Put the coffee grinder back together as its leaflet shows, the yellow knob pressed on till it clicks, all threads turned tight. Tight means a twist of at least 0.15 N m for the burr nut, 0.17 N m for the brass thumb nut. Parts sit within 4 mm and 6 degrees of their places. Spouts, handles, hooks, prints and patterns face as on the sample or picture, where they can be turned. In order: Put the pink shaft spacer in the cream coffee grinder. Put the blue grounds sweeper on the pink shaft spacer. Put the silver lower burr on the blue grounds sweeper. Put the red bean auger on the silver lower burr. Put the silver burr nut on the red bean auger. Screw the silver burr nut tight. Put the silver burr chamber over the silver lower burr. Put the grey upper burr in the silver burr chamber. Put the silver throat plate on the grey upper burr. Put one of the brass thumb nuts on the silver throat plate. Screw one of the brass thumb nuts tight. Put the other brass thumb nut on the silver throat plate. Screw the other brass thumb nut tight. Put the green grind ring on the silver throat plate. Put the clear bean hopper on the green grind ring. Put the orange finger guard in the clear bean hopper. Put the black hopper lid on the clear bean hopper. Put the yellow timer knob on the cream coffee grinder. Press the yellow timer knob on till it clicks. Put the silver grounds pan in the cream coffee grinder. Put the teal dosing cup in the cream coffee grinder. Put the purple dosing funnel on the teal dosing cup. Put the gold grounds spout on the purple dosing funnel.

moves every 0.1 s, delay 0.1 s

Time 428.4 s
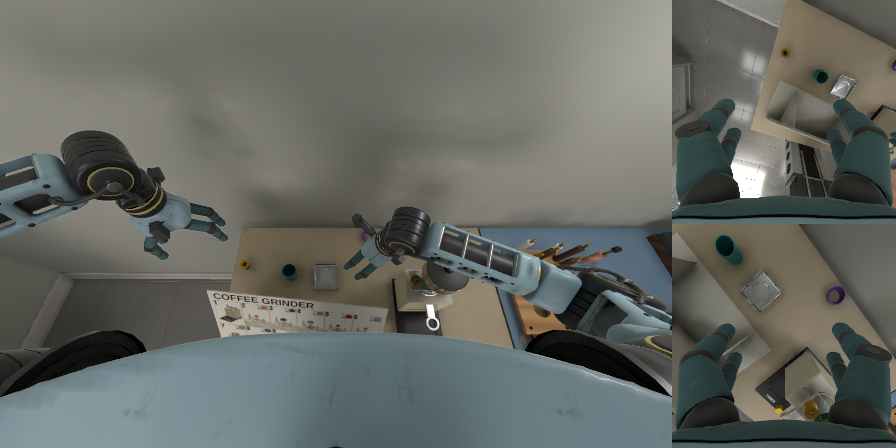C562 R518653308479596517563500578102t519441631i519558631m481559631r481441631e600597265 L425617305500600500594500534102t519559631i519441631m481441631r481559631e373550250 E500562

R457563502504471507500e466519507
R457563502503471507500e463516510
R457563502503471507500
R458562503502472507500
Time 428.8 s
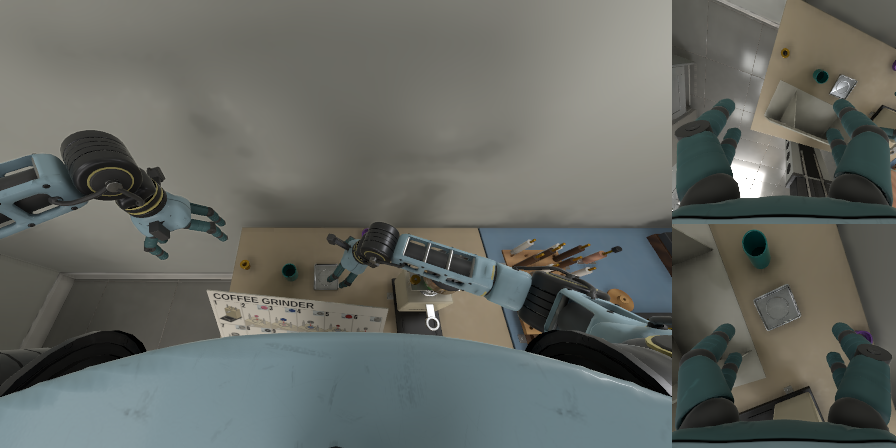C562 R504673309468594512536500593102t519441631i519558631m481559631r481441631e589603268 L425617305500600500594500534102t519559631i519441631m481441631r481559631e373550250 E500562

R461557503502474507500
R465551503501477506500
R474540503501482505500
R483528502501488504500
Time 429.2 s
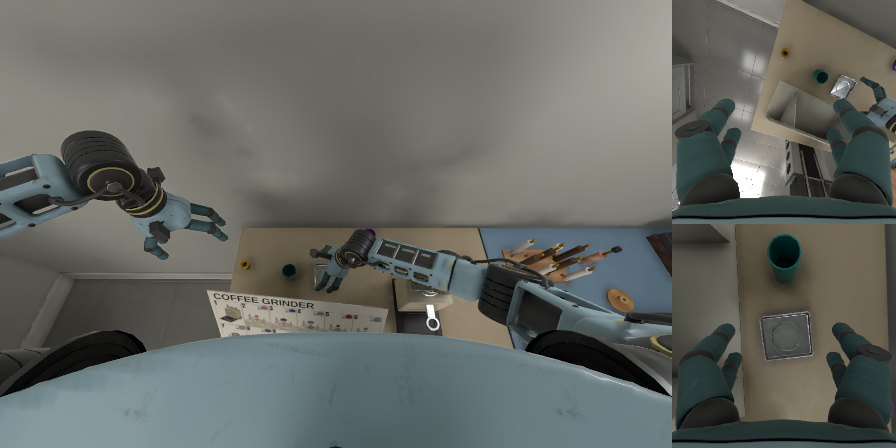C562 R491690310460592503508501600102t519441631i519558631m481559631r481441631e575607272 L425617304500600500594500534102t519559631i519441631m481441631r481559631e373550250 E500562

R491516502501493503500
hold
hold
hold
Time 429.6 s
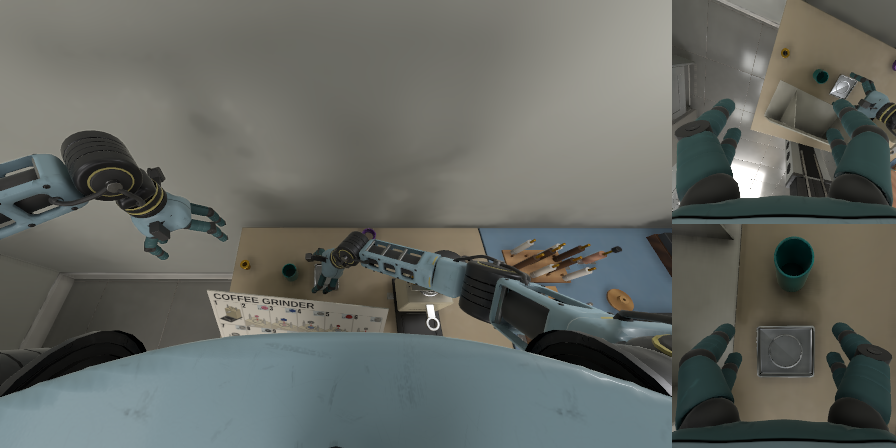C562 R488696310458591500499500600102t519441631i519558631m481559631r481441631e567607274 L426617304500600500594500534102t519559631i519441631m481441631r481559631e373550250 E500562

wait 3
R502500499
hold
hold
R502499499
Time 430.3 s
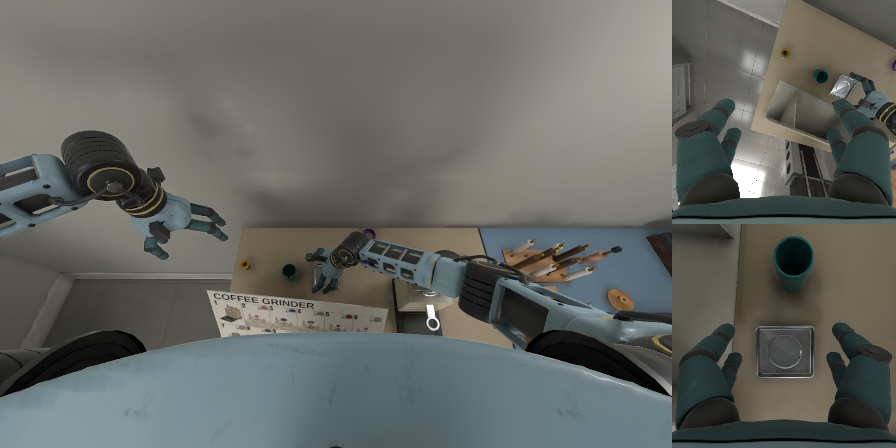C562 R488696310458591500499500600102t519441631i519558631m481559631r481441631e566607274 L425617304500600500594500534102t519559631i519441631m481441631r481559631e373550250 E500562

hold
hold
hold
R501503499
R501507499
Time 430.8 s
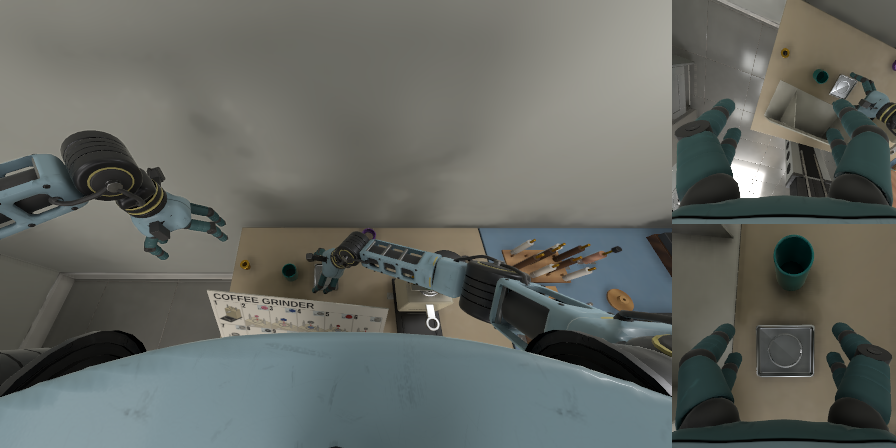C562 R488696310458591500500500600102t519441631i519558631m481559631r481441631e567607274 L425617304500600500594500534102t519559631i519441631m481441631r481559631e373550250 E500562

R502514500
R502519501
R502521501
R501521500
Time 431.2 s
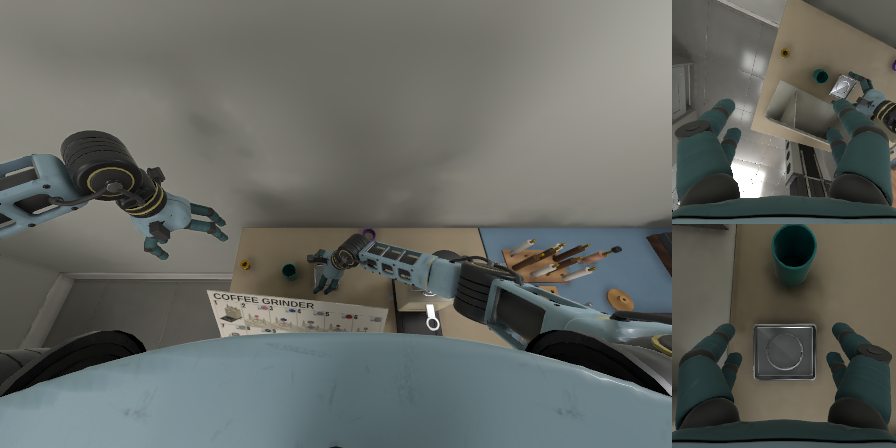C562 R488700311457591500499500600102t519441631i519558631m481559631r481441631e564608274 L425617304500600500594500534102t519559631i519441631m481441631r481559631e373550250 E500562

R501518499
R502515499
R501510499
R502506499
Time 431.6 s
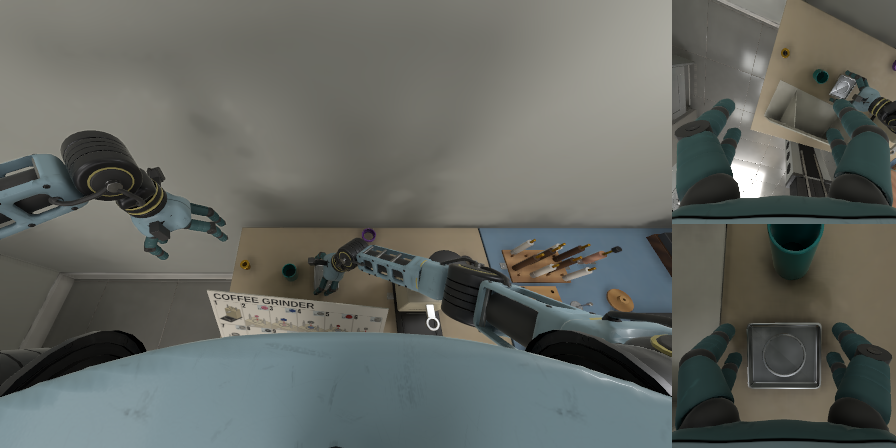C562 R489706311458591500499500600102t519441631i519558631m481559631r481441631e558608273 L426617304500600500594500534102t519559631i519441631m481441631r481559631e373550250 E500562

hold
R501501499
hold
hold
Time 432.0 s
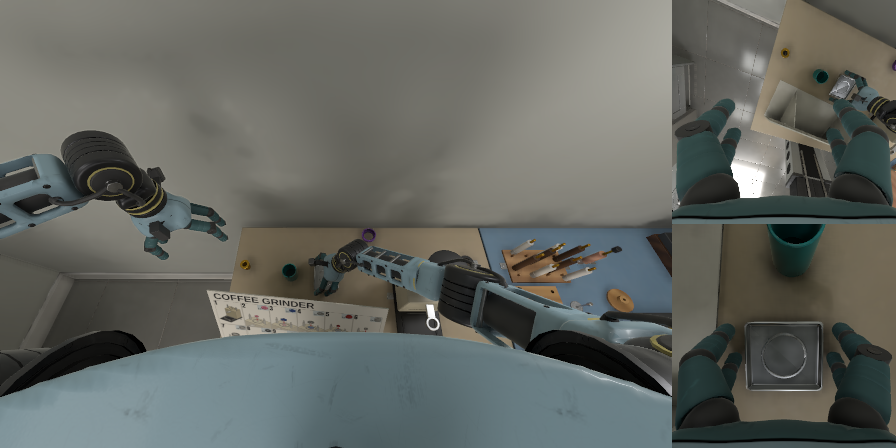C562 R488707311457591500500500600102t519441631i519558631m481559631r481441631e557608273 L426617304500600500594500534102t519559631i519441631m481441631r481559631e373550250 E500562

hold
Rt500506500i500495500m500494500r500505500
Rt500512500i500489500m500488500r500511500
Rt500511500i500489500m500488500r500511500
Rt500501500i500501500m500499500r500499500
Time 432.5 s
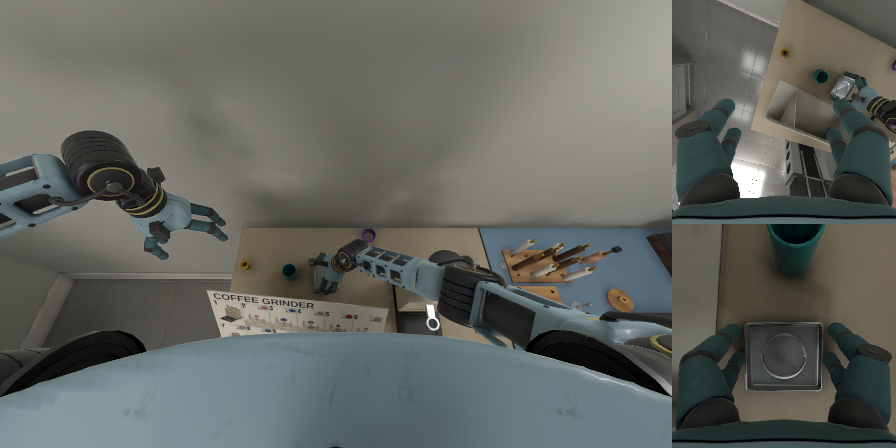C562 R488707311458591500500500600086t519449631i519552631m481553631r481447631e557608273 L426617304500600500594500534102t519559631i519441631m481441631r481559631e373550250 E500562

Rt500499500i500498501m500495501r500505501
Rt500501501i500494501m500490502r500509502
Rt500503501r500510502
Rt500506500i500492500m500488501r500513501
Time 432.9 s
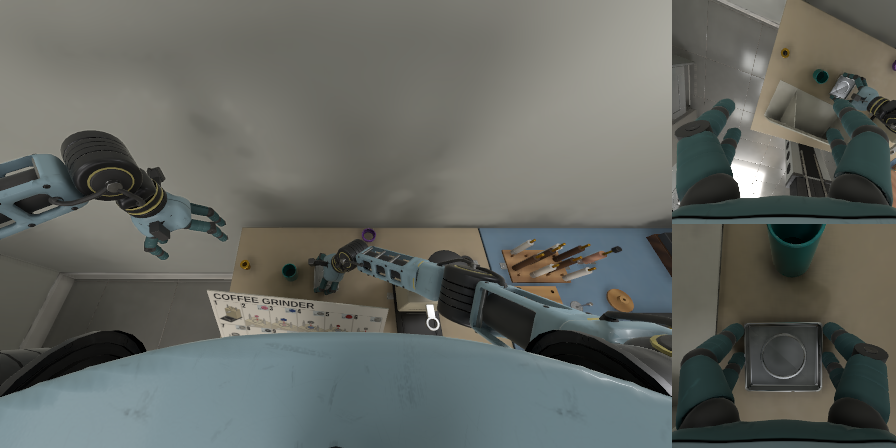C562 R488707311458591500500500600080t519451632i519547632m481552631r481447632e557608273 L426617304500600500594500534102t519559631i519441631m481441631r481559631e373550250 E500562

hold
hold
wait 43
R501498499
R501495499
